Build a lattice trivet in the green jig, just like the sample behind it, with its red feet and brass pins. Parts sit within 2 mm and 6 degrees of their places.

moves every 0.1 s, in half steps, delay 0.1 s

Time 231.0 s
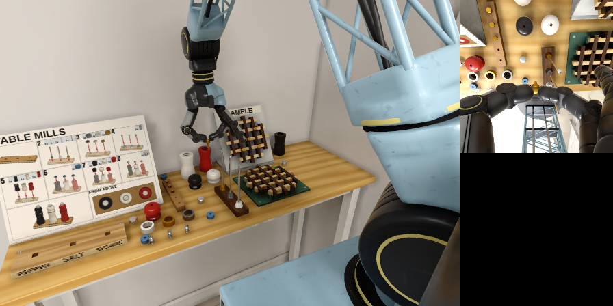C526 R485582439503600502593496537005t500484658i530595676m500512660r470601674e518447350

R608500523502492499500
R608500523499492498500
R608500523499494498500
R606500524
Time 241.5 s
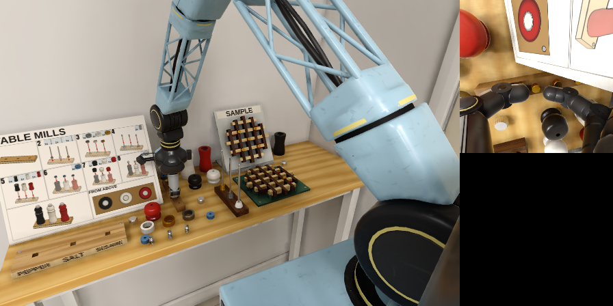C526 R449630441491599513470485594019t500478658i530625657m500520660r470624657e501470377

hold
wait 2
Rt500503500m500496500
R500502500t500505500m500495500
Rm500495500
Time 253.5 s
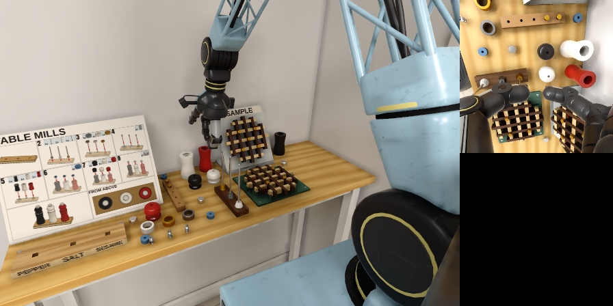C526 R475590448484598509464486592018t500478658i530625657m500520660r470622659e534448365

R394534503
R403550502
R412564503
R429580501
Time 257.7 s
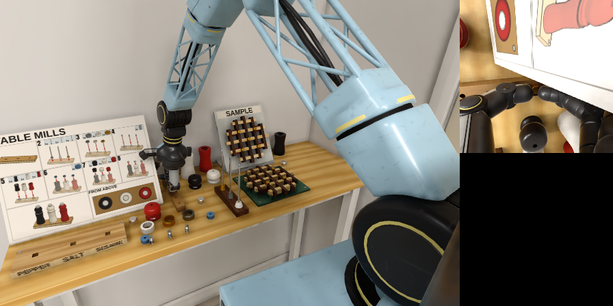C526 R445630448483598509462485591005t500484658i530609669m500512660r470611668e507474387

R500484500i500492505r500494503
R500474500i500492504r500494504
R500466500
R500464500r500495503
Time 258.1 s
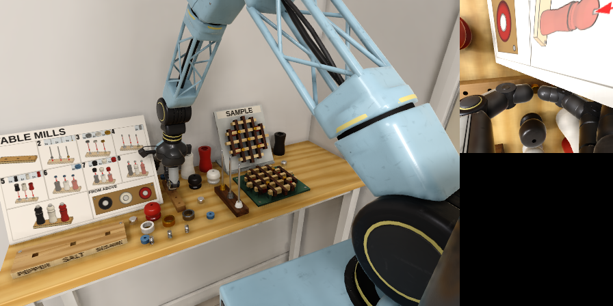C526 R445627448483598509462485591005t500483658i530601674m500512660r470604672e508472386

R503450500i500496501r500499500
R506430500
R513408502r500499500
R521398503r500497501
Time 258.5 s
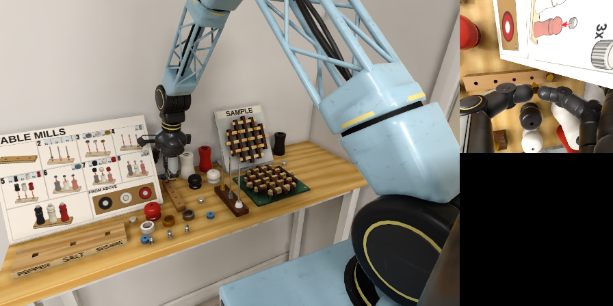C526 R446616448483598509462485591005t500483658i530595676m500512660r470601674e512466381

R536400505
R552406508r500496502
R569416512r500496502
R581430514
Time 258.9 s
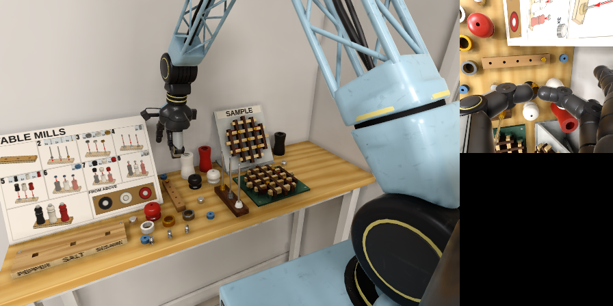C526 R453596449483598509462485591005t500483658i530594676m500512660r470598675e522456372

R588448516499488498500
R588466516499466498500
R585480519499450498500
R582490518500440500500
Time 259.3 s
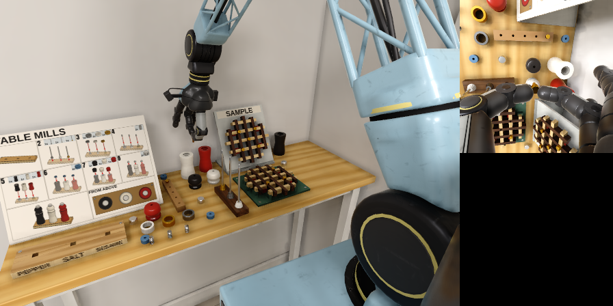C526 R473583453482598506448485584005t500483658i530594676m500512660r470595676e538449368

R581494517500436500500
R583498515499434498500
R584500517499432498500
R584502517499432498500
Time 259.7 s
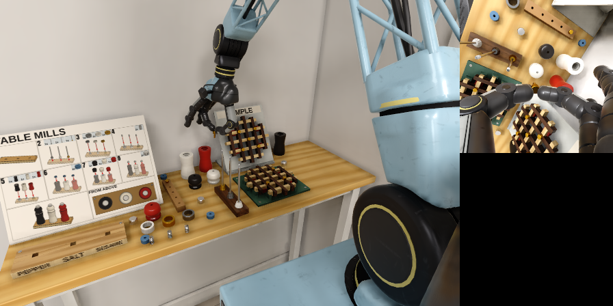C526 R490582456481598497415485551005t500483658i530594676m500512660r470595676e550450373

R584502517499432498500
R581502517500432500500
R581504517500432500500
R583508515499434498500
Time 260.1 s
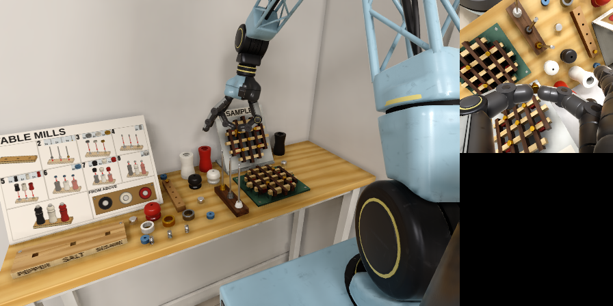C526 R508582460484598489401484503005t500483658i530594676m500512660r470595676e560453378

R576522514499436498500
R555552511499448498500
R535580507499462498500
R514600504
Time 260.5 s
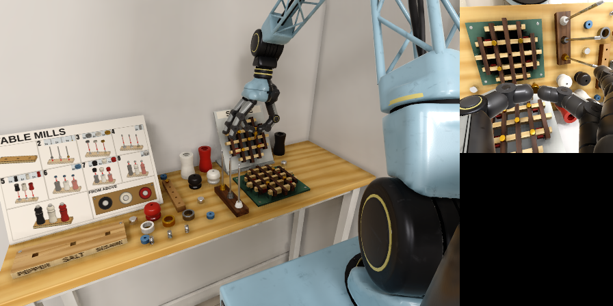C526 R521587462490598483408484465005t500483658i530594676m500512660r470595676e565457384

R504604502502494499500
R499600498
R499588498
R500564500
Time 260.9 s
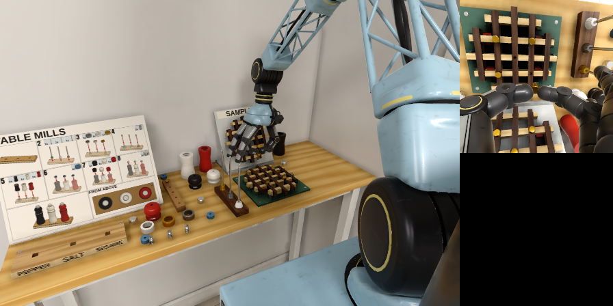C526 R523611462492598481411484457005t500483658i530594676m500512660r470595677e566468397

R500538500
R500516500
hold
hold
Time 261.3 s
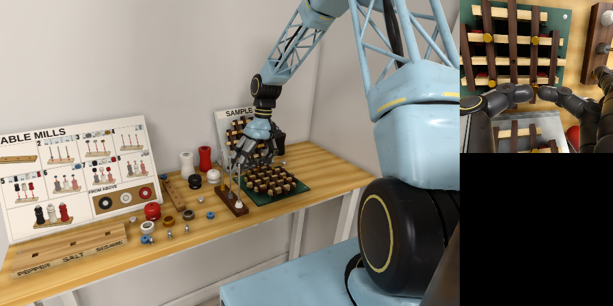C526 R523619462492598482411485457005t500483658i530594676m500512660r470595677e566471400

hold
R499500498
R499502498505500496500
R499502498506500495500
R497504497503500495500
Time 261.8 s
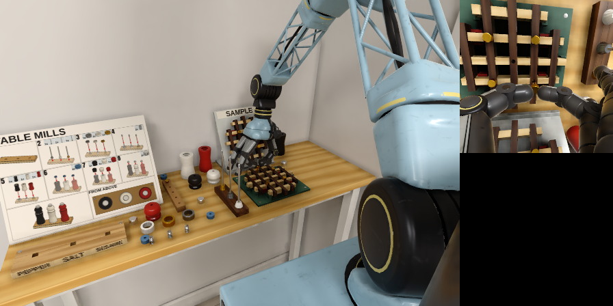C526 R523619462493598483411486457005t500483658i530594676m500512660r470595677e565470399

R500508500
R500512500
R500510500
R499510498
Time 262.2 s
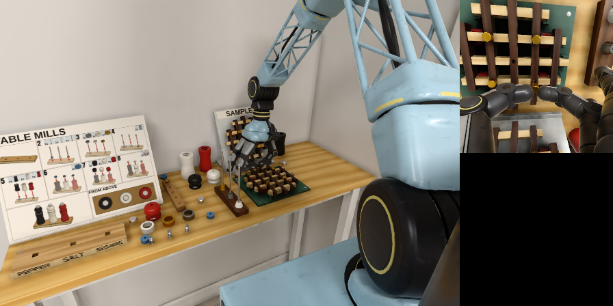C526 R523620462495599484410489457005t500483658i530594676m500512660r470595677e563470400

R500508500
R502510499
R502508499
R500510500
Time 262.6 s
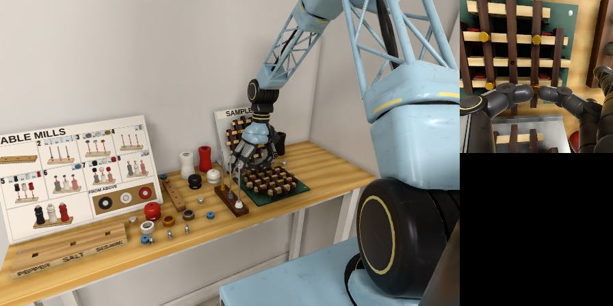C526 R523623462495599484410489457005t500483658i530594676m500512660r470595677e563472401

R498510501
R500510500
R500508500
R500508500
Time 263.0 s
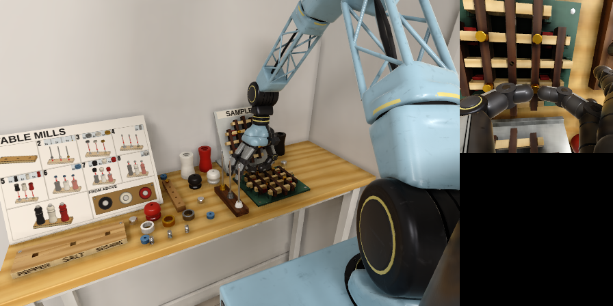C526 R523625462495599484410489457005t500483658i530594676m500512660r470595677e562473402

R500508500
hold
hold
hold
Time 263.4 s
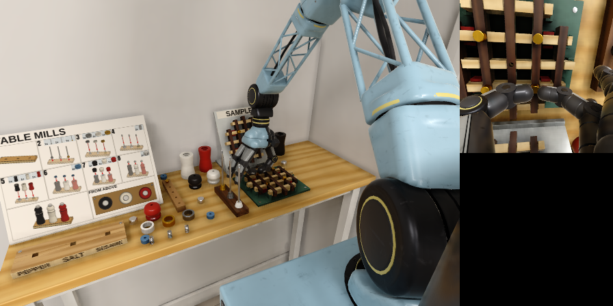C526 R523626462495599484410489457005t500483658i530594676m500512660r470595677e562473402

hold
Rm500493496
Rt500502499m500497499
Rt500499500m500500501
Rm500501500
